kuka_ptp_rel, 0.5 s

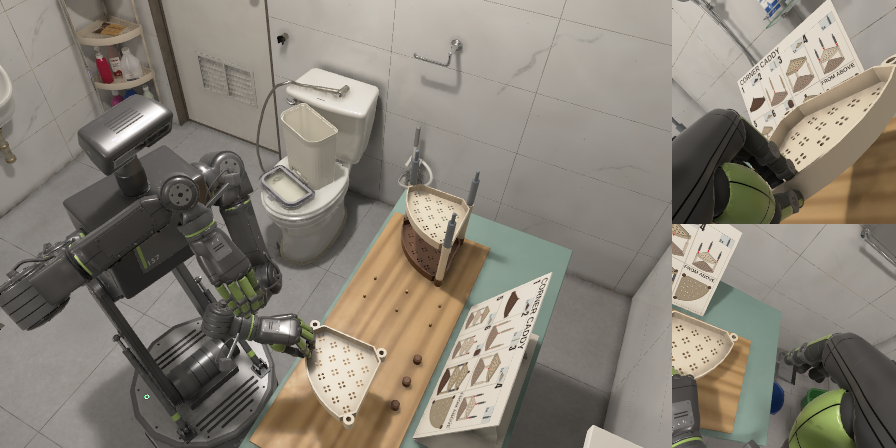R joints 133 20 -85 93 -84 97 -107, 426 -23 452, 0 0 -100, 100 0 0, 96, tips 15 -12 123, 21 106 124, 4 106 125, -13 107 122, -28 104 102. L joints 34 -6 -49 104 -55 -115 56, 493 77 151, 38 36 -85, -63 -57 -53, 2, tips 15 -36 125, 21 -52 126, 4 -53 124, -13 -54 122, -28 -49 109. Torso joints 389. Base. Camera 992 -341 1338, -46 48 -75, 72 70 0

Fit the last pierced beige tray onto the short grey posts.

L: PTP_REL {A1 0.66, A2 4.58, A3 13.27, A4 16.82, A5 -0.17, A6 0.15, A7 -19.13}
L: GRIP(0.0)
